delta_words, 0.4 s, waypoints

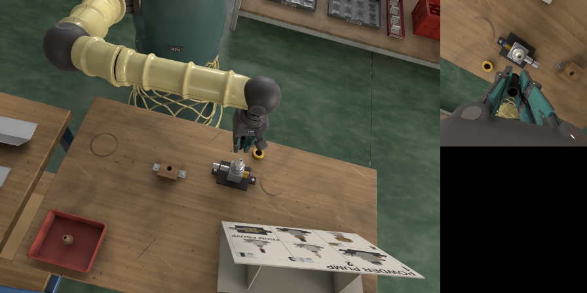R 172 813 435, 0 100 1, -100 0 -4, 16. Base. Camera 964, 12 88 45, 99 -14 0

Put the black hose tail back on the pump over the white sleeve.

R right 3 up 6 near 43 tipnear 1 close 16 B500500500
